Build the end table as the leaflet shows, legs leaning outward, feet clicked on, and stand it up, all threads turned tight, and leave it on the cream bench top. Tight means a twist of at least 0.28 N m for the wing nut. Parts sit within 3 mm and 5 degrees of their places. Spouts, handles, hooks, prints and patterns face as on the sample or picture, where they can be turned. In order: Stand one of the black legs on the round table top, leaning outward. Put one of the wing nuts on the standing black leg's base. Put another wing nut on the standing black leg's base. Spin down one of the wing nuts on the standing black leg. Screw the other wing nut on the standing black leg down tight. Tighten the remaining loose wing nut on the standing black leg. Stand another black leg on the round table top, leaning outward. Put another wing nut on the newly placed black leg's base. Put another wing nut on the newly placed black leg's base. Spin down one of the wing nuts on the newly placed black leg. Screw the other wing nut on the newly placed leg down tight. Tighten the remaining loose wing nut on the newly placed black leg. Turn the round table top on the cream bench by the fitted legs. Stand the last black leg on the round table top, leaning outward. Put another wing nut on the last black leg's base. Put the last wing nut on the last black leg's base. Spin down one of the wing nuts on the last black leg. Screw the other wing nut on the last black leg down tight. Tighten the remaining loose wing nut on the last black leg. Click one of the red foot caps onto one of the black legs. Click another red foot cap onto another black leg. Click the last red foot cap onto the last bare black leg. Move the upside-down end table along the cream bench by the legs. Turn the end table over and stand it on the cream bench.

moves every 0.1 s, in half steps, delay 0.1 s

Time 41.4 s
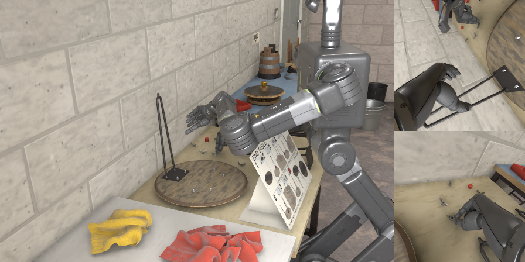C522 R516700686466594491469497595000t515540625i516555626m506544574r490540566l479539560e620659670 L486649631418557502486484402081t515502624i521405625m504406625r488405622l472404607e527617529

Rt500507498i501494498m500500497
Rm500500497r500500497l501500497
Rm500500497r500501498l501501498
Rm500500497r500501498
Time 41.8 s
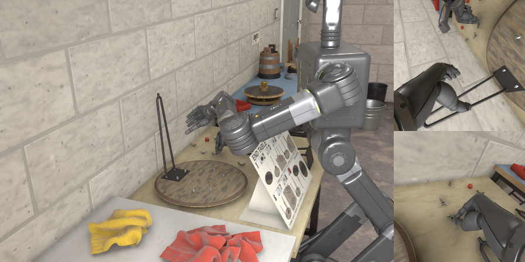C522 R516700686466594491469497595000t515541625i516555626m506544570r490540562l479540556e620659670 L486649631418557502486484402081t515502624i521405625m504406625r488405622l472404607e527617529

hold
hold
R498474494500498500500 L499478498
R492452486500494500500 L501456498
